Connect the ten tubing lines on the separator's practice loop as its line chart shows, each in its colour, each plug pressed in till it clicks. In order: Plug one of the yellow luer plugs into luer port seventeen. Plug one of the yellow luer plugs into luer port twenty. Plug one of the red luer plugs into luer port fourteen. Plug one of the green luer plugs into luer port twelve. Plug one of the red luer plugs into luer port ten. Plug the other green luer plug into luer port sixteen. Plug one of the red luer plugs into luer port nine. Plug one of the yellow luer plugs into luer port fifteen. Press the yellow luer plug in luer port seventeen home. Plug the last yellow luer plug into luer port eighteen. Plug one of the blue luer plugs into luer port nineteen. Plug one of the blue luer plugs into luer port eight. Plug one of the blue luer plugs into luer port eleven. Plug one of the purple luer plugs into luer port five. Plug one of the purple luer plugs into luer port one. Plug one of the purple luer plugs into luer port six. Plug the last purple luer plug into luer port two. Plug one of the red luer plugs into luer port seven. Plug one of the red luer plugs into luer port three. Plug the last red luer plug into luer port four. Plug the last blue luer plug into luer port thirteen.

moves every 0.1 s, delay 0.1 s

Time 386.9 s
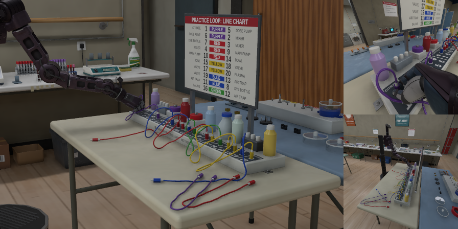C513 R462623794535570562586502449001t515529604i514547605m506538552r492536547l482535543e363575767

hold
hold
R498506502t502530485i506470482
R497504502498500500500t502531484i506469481
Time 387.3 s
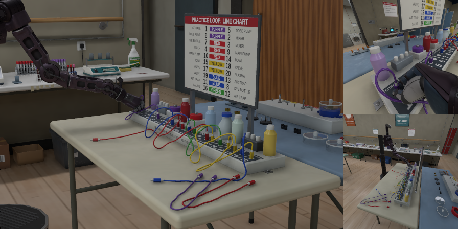C513 R462623794535570562586502449001t515529604i514547605m506538552r492536547l482535543e364574767

R497503502498500498500
R496503502498500497500
R496503502498499496500
R496504502497499496500
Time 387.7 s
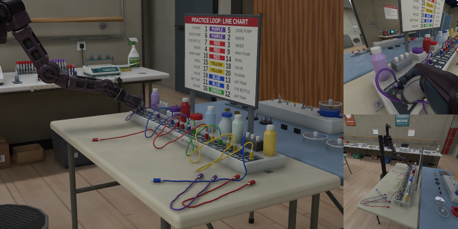C513 R462622795537570560586498449000t515529604i514547605m506538552r492536547l482535543e362575767

R497505502498500497500
R497507502
R498508502
R498509501
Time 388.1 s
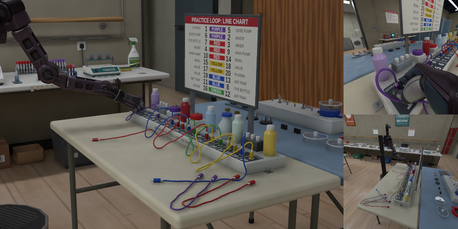C513 R462622795541570559586494449000t515529604i514547605m506538552r492536547l482535543e361575768

hold
R497509502
R497509502
hold
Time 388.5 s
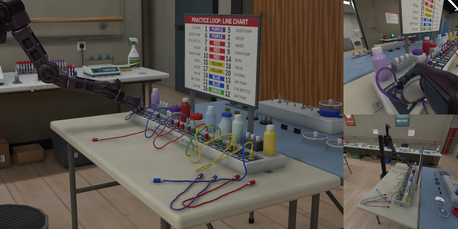C513 R462623794541569559586493449000t516530604i514547605m506538552r492536547l482535543e361575768

hold
R497504502t500527487i506471484m500500501
R497500502t498514495i503485493m500498503r500500502l500500501
R497500502499500501500t497498500i500502499m499498506r500498507l500499504
Rt496492501i497509500m499498507r500499505
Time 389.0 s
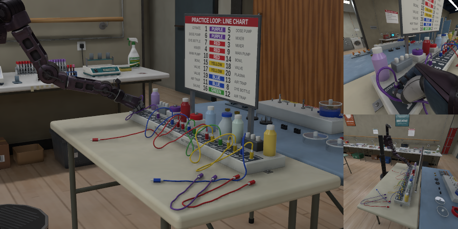C513 R462623794540570559586494449000t516530604i515548606m506537553r492536548l482535543e361576768

Rt496492501i494510500m500500505l500499504
Rt497493501i496508500m500501505r500500502l500499503
Rt499498500i499502500m500501503l500499503
Rl501499503
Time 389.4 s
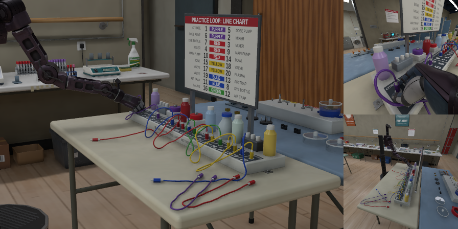C513 R462623795540571559586494449012t512522605i512557606m505536561r492535553l482534548e360576769

Rt501501500r500500501l501499504
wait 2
R501497501497496502500l501500501
R501494501494492504500
R501492501492489505500
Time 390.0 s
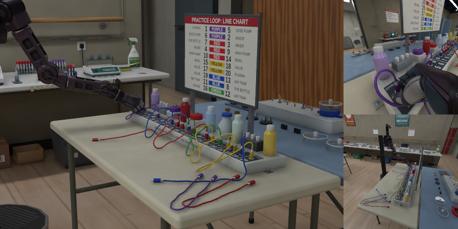C513 R462623795538572558587494450012t513522605i512557606m505536562r492534555l483532553e361576768

R500493501493490505500
R500495501495493504500l500500499e509496487
Re506497492
Rl500500499
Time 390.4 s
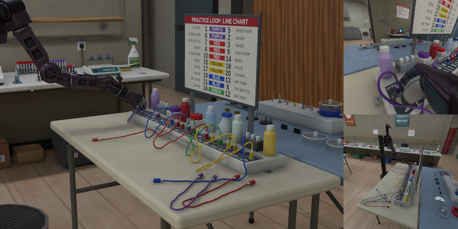C513 R462621795526579555592496462012t513522605i512557606m505536562r492534555l483532553e364574763

Rl500500499
Rl500500499
Rt500505500i501494500l500501498
hold
Rt500505500i501493500
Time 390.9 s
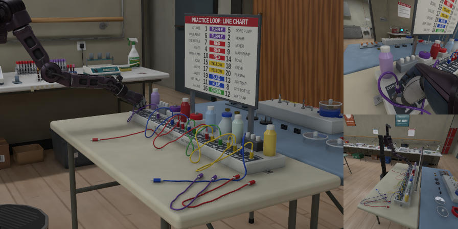C513 R462621795526579555593496463011t513523605i512556606m505536562r492534555l482532551e365574762

Rt500505500i501494500
Rt500505500i501494500
Rt500501499i500497499
R499500500t500508497i501491496m500500499
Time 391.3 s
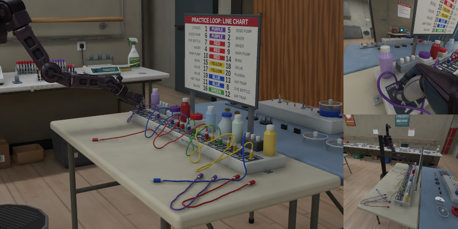C513 R462620795526579555593496463002t513528605i514550606m505536563r492534555l482533550e365574762

Rt501515494i502484493m500500497r500500498l500500498
Rt502520492i503481492
Rm500500497r500500498l501500498
Rm500500497r500500498l501500498
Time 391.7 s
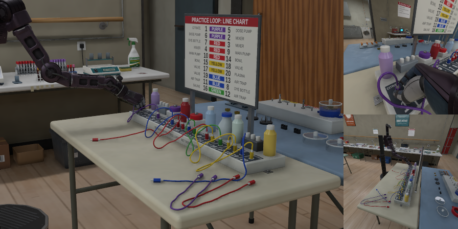C513 R462621795526579555593496463001t513529604i514548605m505537560r492534553l482533548e365574762

Rr500500498
Ri500481491m500500497r500500498l500500498
hold
Rt504518493m500500497r500500498l500500498
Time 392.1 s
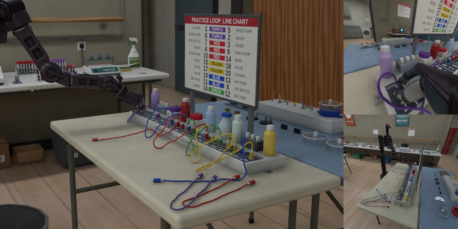C513 R462621795526579555593496463000t512530604i516548606m505537557r492534551l483533546e365574762

hold
Rt504522491i504478490r500500498l500501498
R499500500502500499500t505528487i506473485m500501498r500501498
R499500499504500499500t505528486i506472484
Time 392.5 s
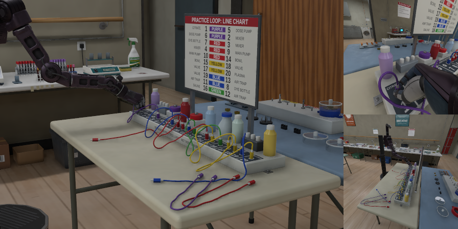C513 R462620795526579555593496463000t513530604i513548605m505537554r492534549l482533544e365574762

R498500498506500498500t505529485i506471483l500501499
R498500498507500499500r499501499
R499500498506500499500
R499501499504500499500
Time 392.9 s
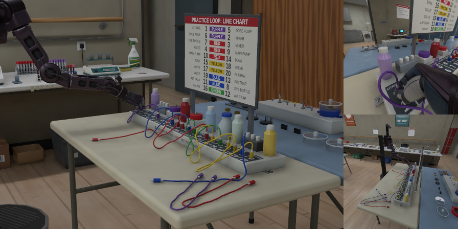C513 R462621795527575561593497462000t513530604i513548605m505538553r492535547l482535543e364575759

R499503500
R499504500
R498505501
R498506502
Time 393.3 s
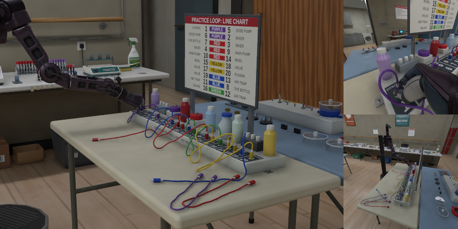C513 R462621794528572564592497462000t514530604i513548605m505538553r491536547l482535543e365574758

R498507503
R499507503500499501500
R499507501
R499508500
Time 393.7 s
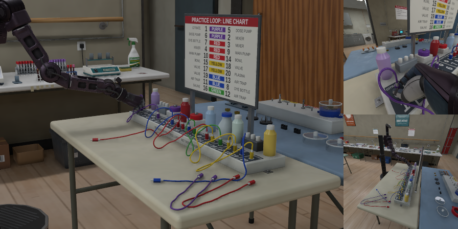C513 R462622794528571564593497462000t516531604i513548605m505538553r491536547l482535543e366574758

R497508499
R496508500
R495508502
R496509504
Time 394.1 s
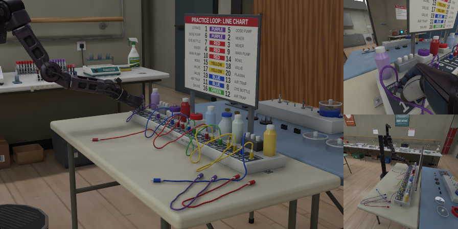C513 R462622794528571564593497463000t519531604i514548605m505538553r491536547l482535543e366574757

hold
R497509503
hold
hold
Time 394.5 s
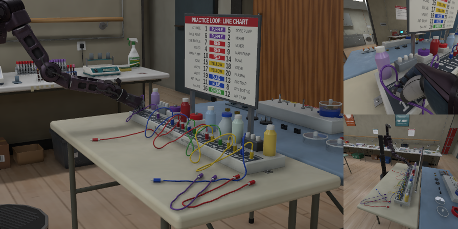C513 R462622794529571564593497462000t520532603i513548605m505538553r491536547l482535543e366574757

hold
R497506503499500501500
R497505503498500499500
R496504504496500497500
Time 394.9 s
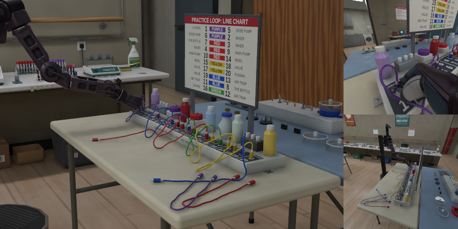C513 R462622794529571564593497462000t520532603i513548605m505538553r491536547l482535543e366574757

R495504504495500494500
R495504505495500493500
R495504505495500493500
R496505504496500495500
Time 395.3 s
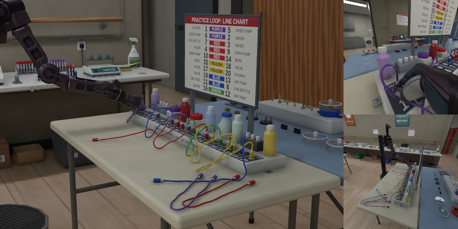C513 R462622794535572560592487463000t520533603i513549606m505538553r491536547l482535543e363575759

R496506504497500497500
R496507503
R497508503
hold
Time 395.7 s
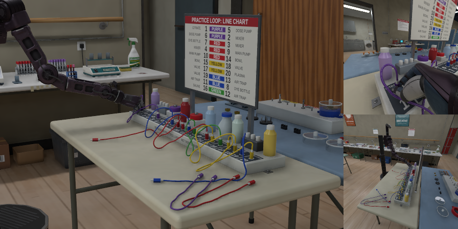C513 R462622794539572558591480463000t521534603i513550606m505538553r491536547l482535543e362576761

R497508503
hold
hold
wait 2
R496508503
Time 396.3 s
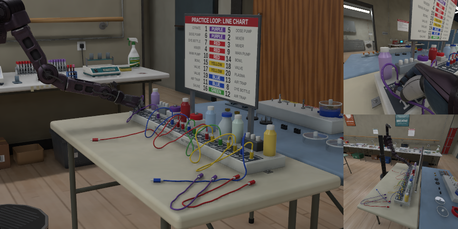C513 R462623794540572558591480463000t521535602i513550606m505538553r491536547l482535543e362576761

hold
R495508504
Rt496523488i507468483r500501500
hold
